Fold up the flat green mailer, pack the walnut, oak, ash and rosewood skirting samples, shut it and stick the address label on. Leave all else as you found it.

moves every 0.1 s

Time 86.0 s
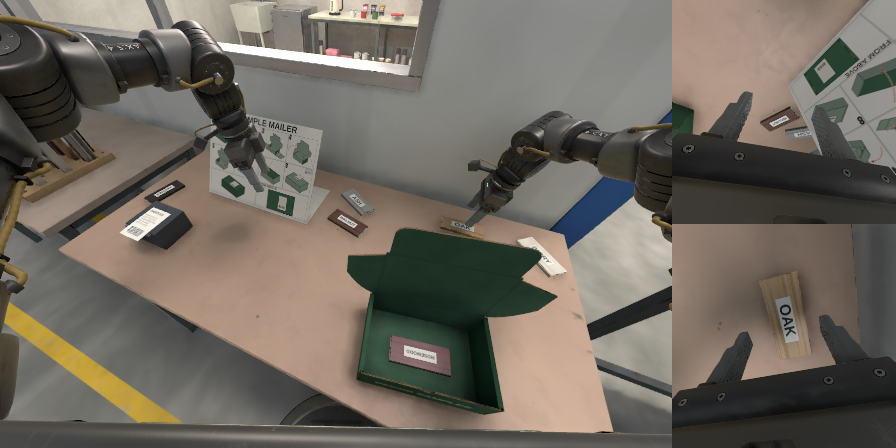C548 R602635380481598509541500591080e614545314 L450600377521598500497500600072e408523321 E501548

hold
hold
R501510500
R502521500
R502529500
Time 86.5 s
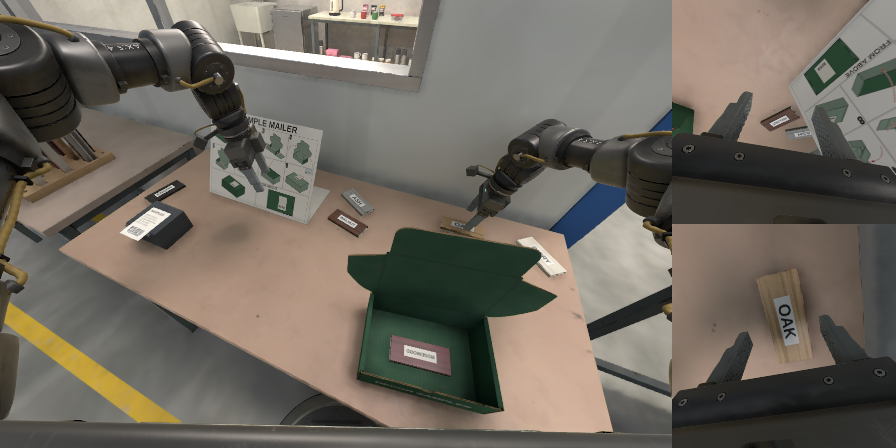C548 R603641380481598509541500591080e614548315 L450600377521598500497500600072e408523321 E501548

R502531500
R501525500
R500516500
R499508499
R500502500
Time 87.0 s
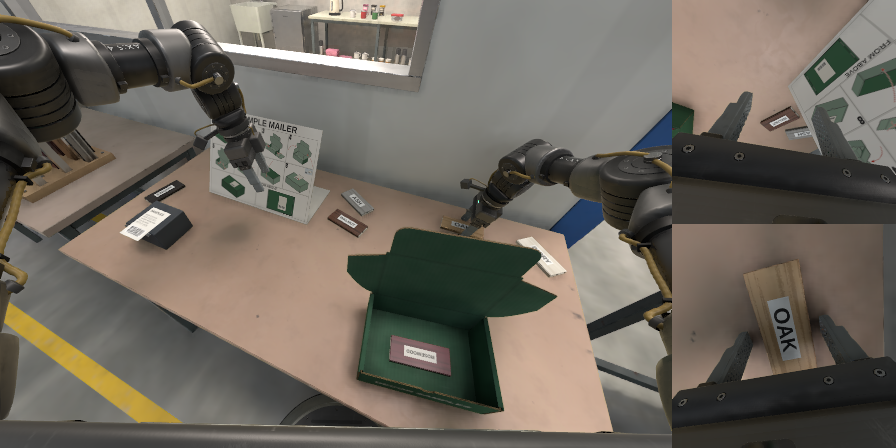C548 R603651380481598509541500591080e612556316 L450600377521598500497500600072e408523321 E501548

hold
R500500500500500500460
hold
hold
hold
hold
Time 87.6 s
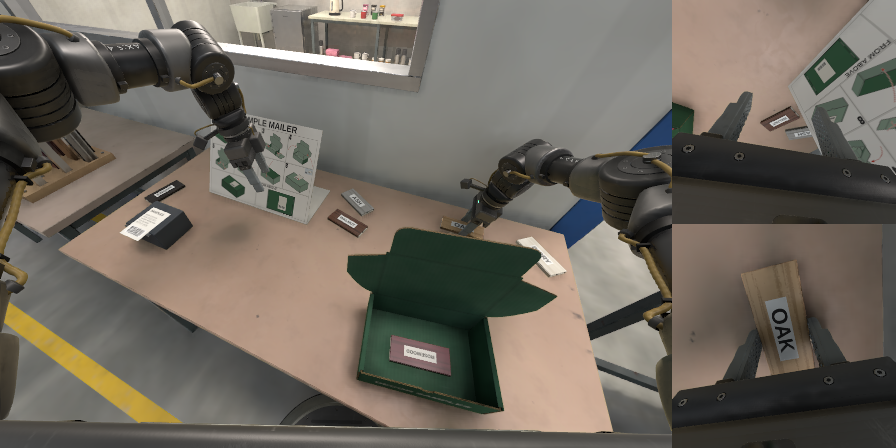C548 R603651380481598509541500591054e612556316 L450600377521598500497500600072e408523321 E501548

hold
R500498500
R500491500
R500483500
R500474500
R500470499
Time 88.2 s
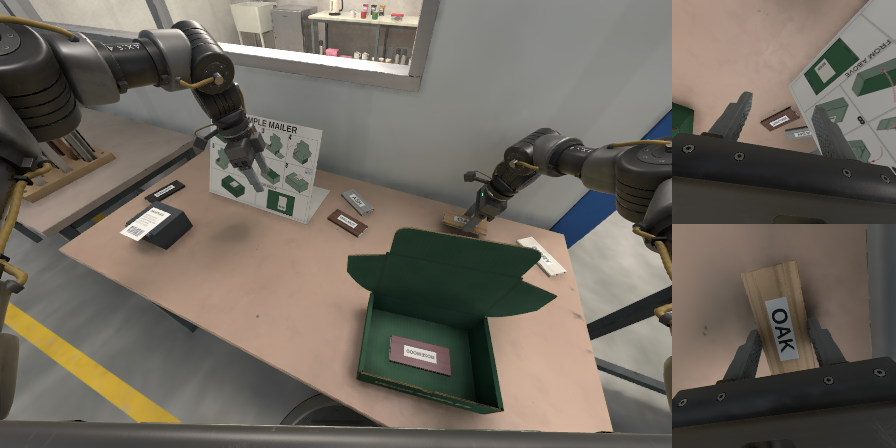C548 R603643380481598509541500591054e613551315 L450600377521598500497500600072e408523321 E501548

R500472500
R500479499
R500488500
hold
hold
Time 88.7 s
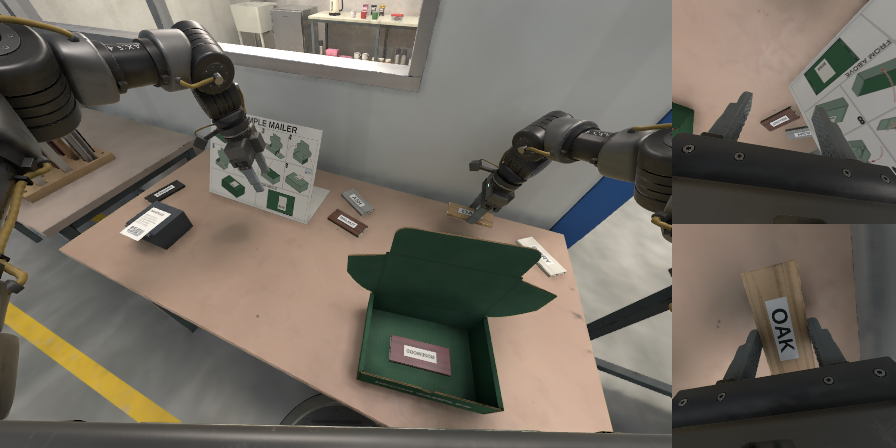C548 R603635380481598509541500591054e614545314 L450600377521598500497500600072e408523321 E501548

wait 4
R499499500
hold
hold
hold
R490500494
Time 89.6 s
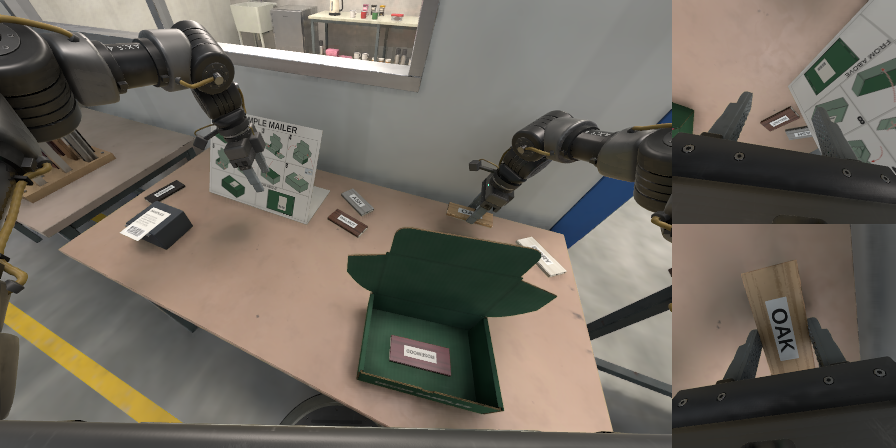C548 R602635380481598509541500591054e614545314 L450600377521598500497500600072e408523321 E501548

R478500489
R467499483
R461499480
R464499482
R473499486
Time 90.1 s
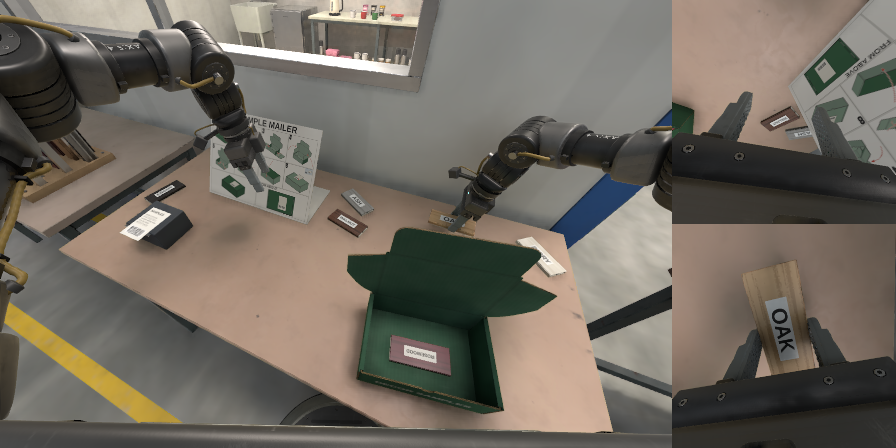C548 R585635371481598509541499591054e618543311 L450600377521598500497500600072e408523321 E501548

R486500492
hold
hold
hold
hold
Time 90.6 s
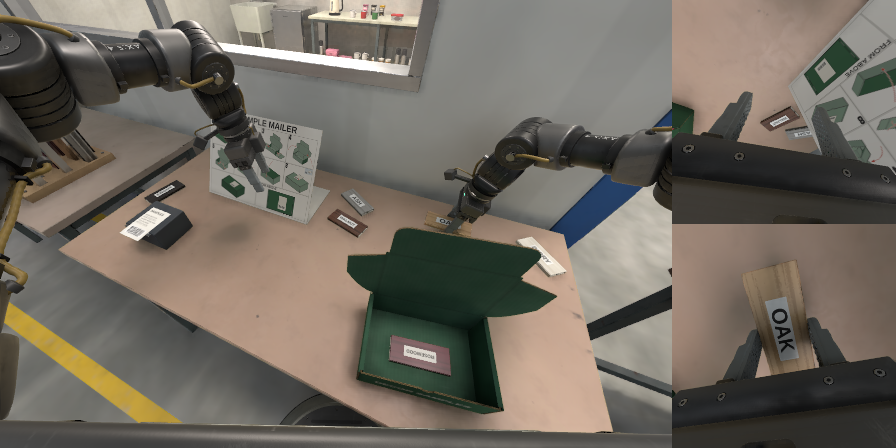C548 R583635370481598509541500591054e619543311 L450600377521598500497500600072e408523321 E501548

B498500493
B495500482
B491500467
R503499498 L503498499 B488501454
B485501444
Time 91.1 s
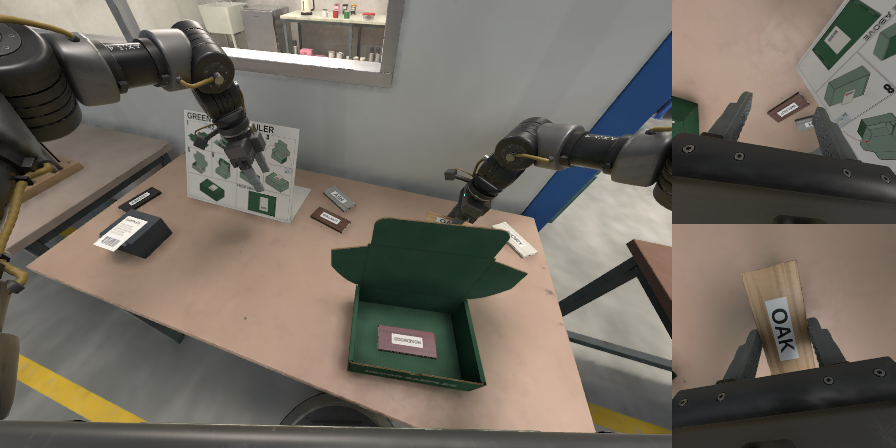C548 R583635370481598508541500591054e617543314 L450600377521598500497500600072e406523319 E501548

L503499499 B483501436
R500499499500501500500 B481501430
R500499499 B480501425
B479502423
L501499499 B479502423
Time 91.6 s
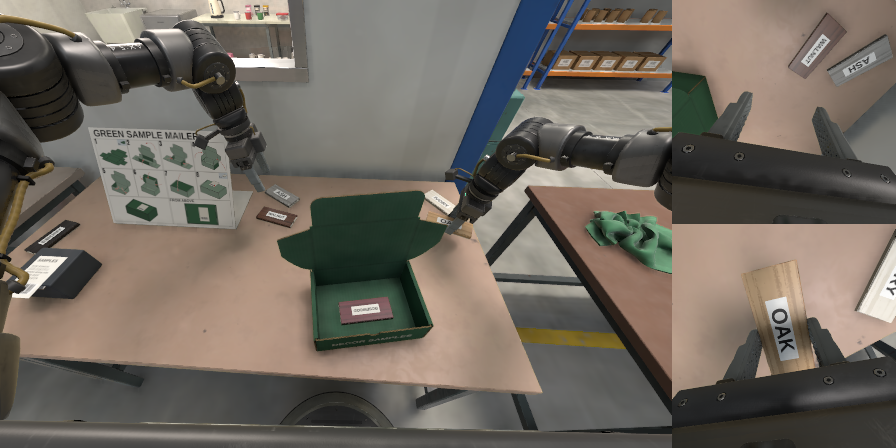C548 R583635370481598509542500591054e616543315 L451600377521598500497500600072e406523319 E501548

B480501427
B482501434
B484501442
L497501500 B486501451
B489501463
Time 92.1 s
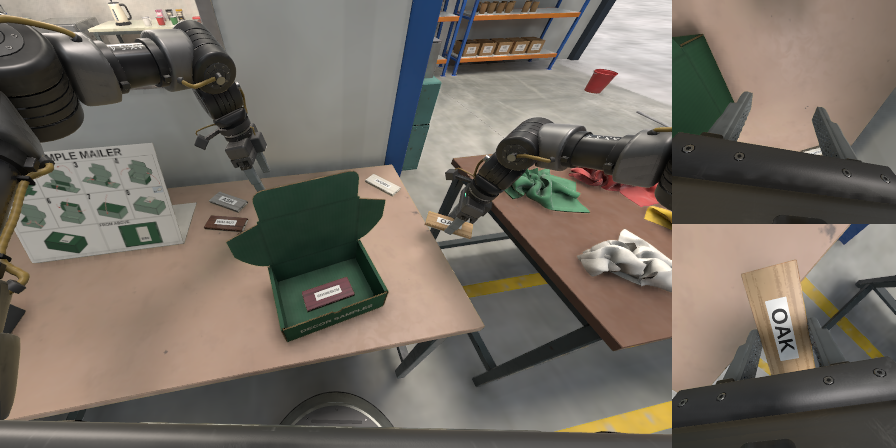C548 R583635370481598509542500591054e619543311 L451600377520598500497500600072e409523321 E501548

R499500500 B493500476
R498500501 L498500500 B497500490
R496500502
L497501501
R499499500500499500500
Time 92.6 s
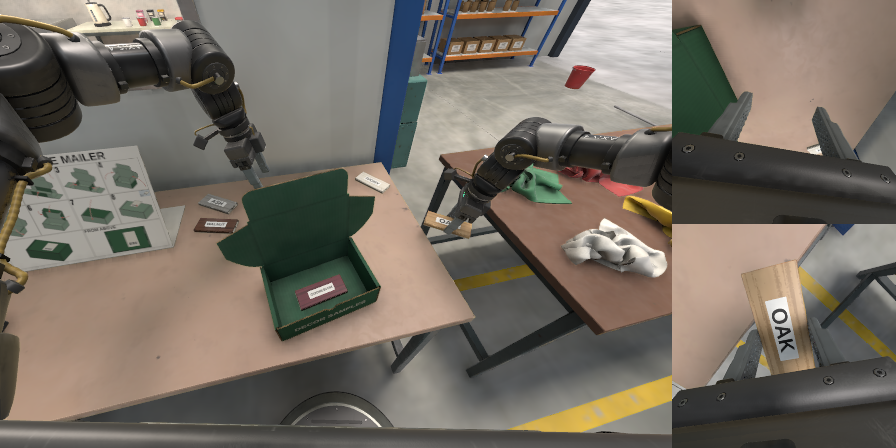C548 R583635370481598509542500591054e619543311 L450601377521598500497500600072e409523320 E501548

hold
hold
R501500500
hold
hold
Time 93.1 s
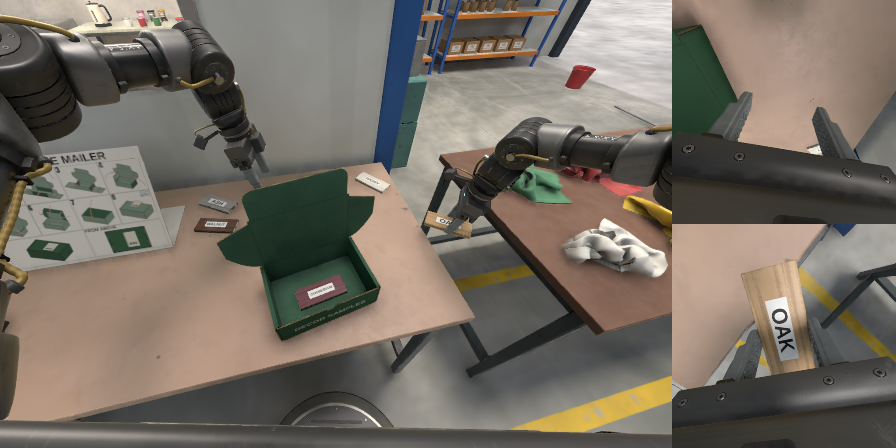C548 R583635370481598509541500591054e619543311 L450600377521598500497500600072e408523321 E501548

hold
R488497493500497500500
R475493485500493501500
R461490478500490502500
R452487474499487502500
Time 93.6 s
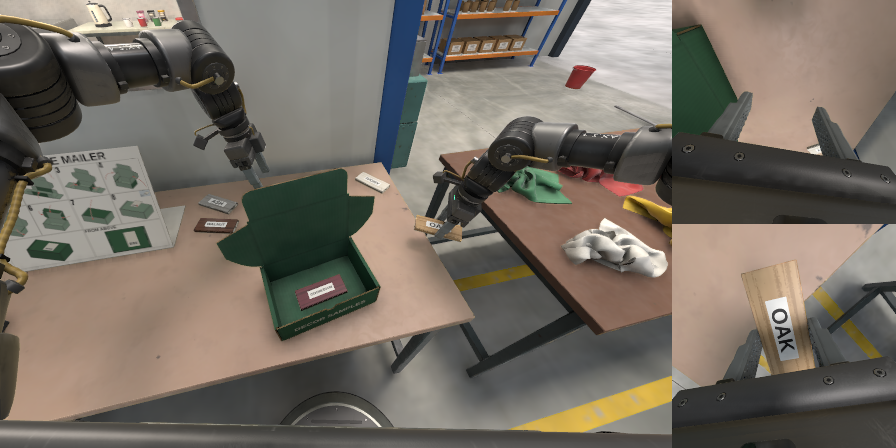C548 R571632363479597506531501595054e618542311 L450600377521598500497500600072e408523321 E501548

R448487472499486501500
R447487472500486501500
R448488472500486502500
R448487472500485502500
R448488471500486501500e472489513
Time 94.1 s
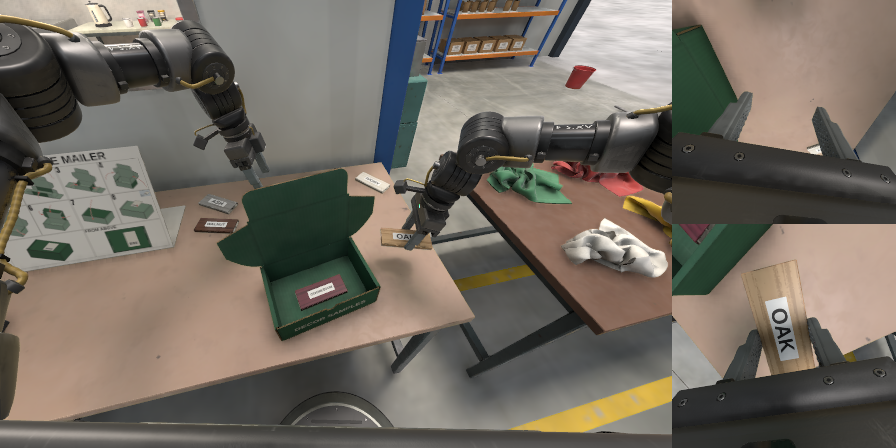C548 R543626348476597500504501600054e610538316 L450600377521598500497500600072e408523321 E501548

R448488471501486500500
R449490472501487500500
R448492473500487500500
R447495474500487499500
R446498475501487499500
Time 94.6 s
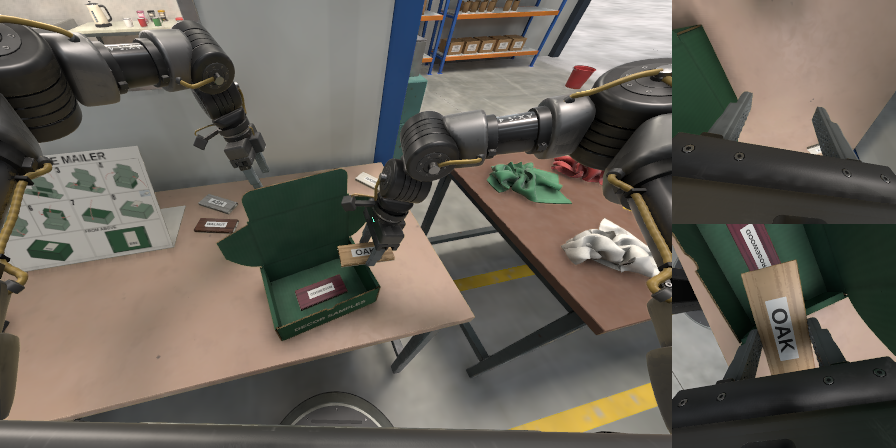C548 R517622334477597496482500598054e589533323 L450600377521598500497500600072e408523321 E501548

R447502476501488499500
R448506478500488499500e446501508
R455514483499490499500e452508506
R464523487500492500500e460515504
R477531493500495500500
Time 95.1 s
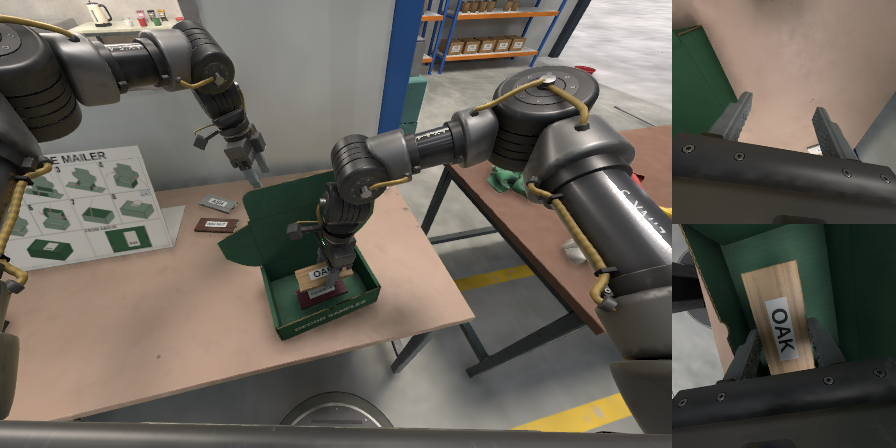C548 R492628324481598492463500593054e563536327 L450600377521598500497500600072e409523321 E501548

R487537496500497500500
R495538499
R500534500
R501523500
R500513500500500500518
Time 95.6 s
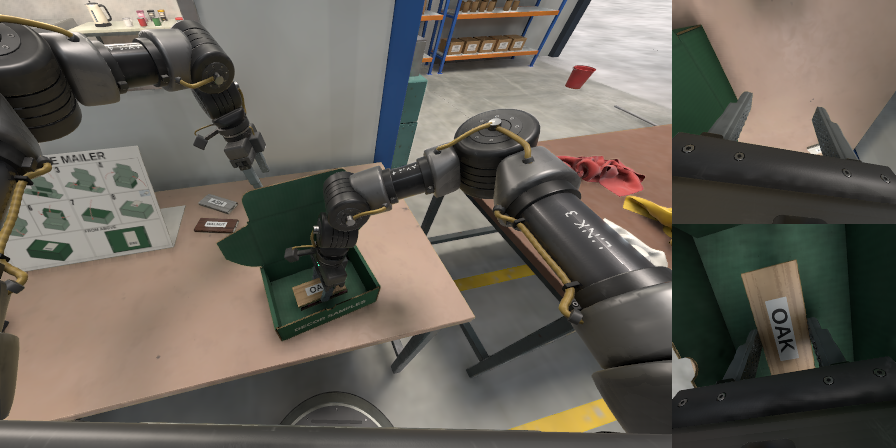C548 R489646322481598491460500592054e557550328 L450600377521598500497500600072e408523321 E501548

R500506499
hold
hold
hold
hold
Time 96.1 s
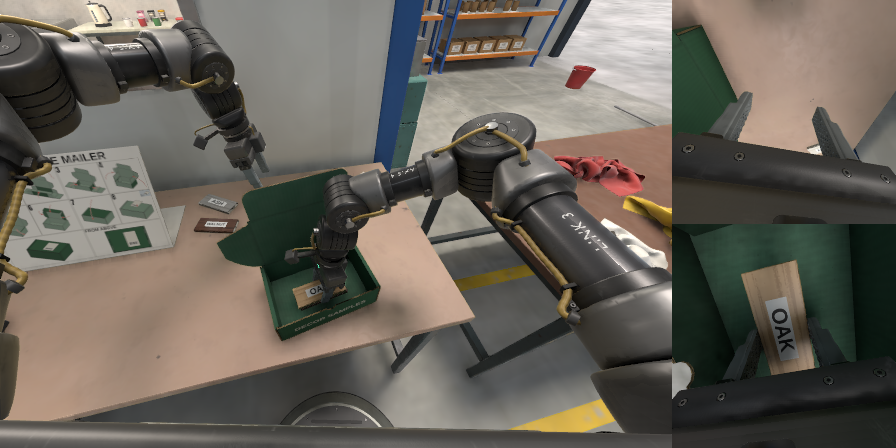C548 R489647322481598491460500592055e556551328 L450600377521598500497500600072e408523321 E501548

hold
hold
hold
hold
R500489500 L496503500501507500508
R501476500 L491506501502516500500
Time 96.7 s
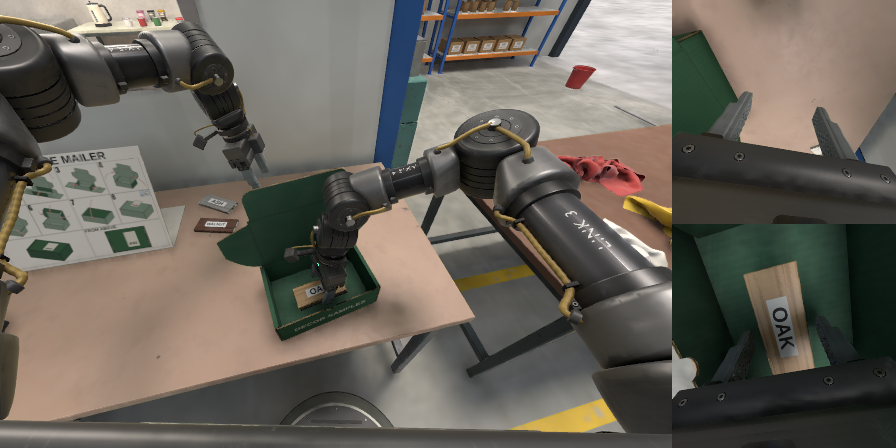C548 R489645322481598491460500592072e557550328 L449601377521598500500500600072e408523321 E501548

R503463500 L487509502503524500500
R507458499 L485511502504530500500
R518462498 L483512502504532500500
R530472497 L482512501504533500500
R543485497 L483512501505533499500e498506502
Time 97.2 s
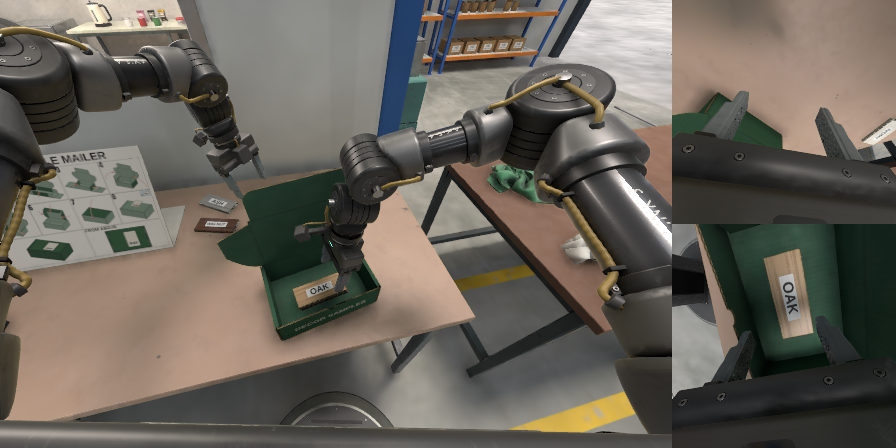C548 R498626322481598492460500592072e567536327 L440607378520598495557493582080e409524321 E501548

R552494497 L484513501505533499500e496510502
R557498496 L483513501505532500500e498511503
R557500495 L483513501505532501500e500509503
R558500495 L483513500505533500500e499508502
R558500495 L484513500505532500500e498510502
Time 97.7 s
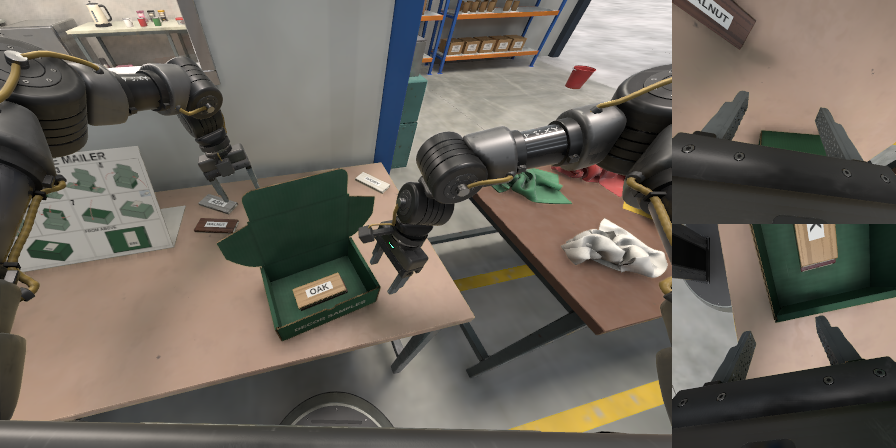C548 R529625320481598492460500592072e596534321 L431615378516598493593487533080e407529322 E501548

R558500495 L483513500505532501500e498510502
R557500496 L483512501505532501500e498510502
R558500495 L482513500504533500500e496510501
R556500495 L482513501505533500500e496509501
R546500496 L483513501505533501500e495508500
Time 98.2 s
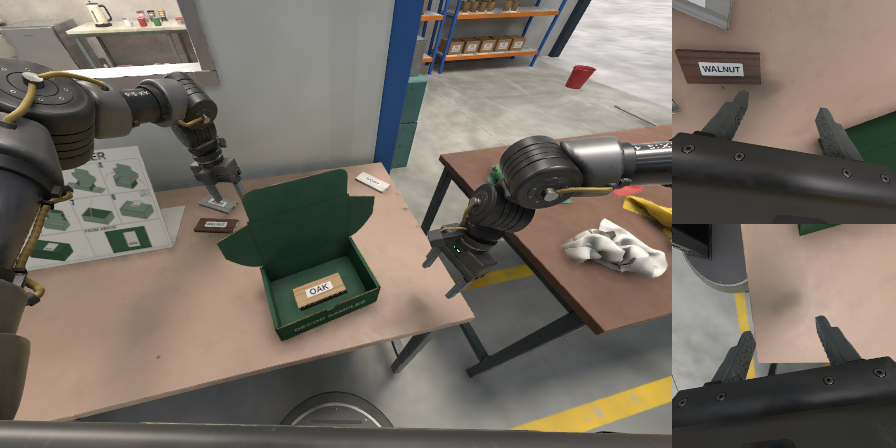C548 R560625318480598492460500592072e624534305 L421622379511599493596488473080e405534323 E501548

R534500498 L483513501505532501500e495508500
R519500499 L482513502504532501500e495509500
L481512503504532501500e495510500
L481513503504533501500e495511500
L481512503504533501500e493509499
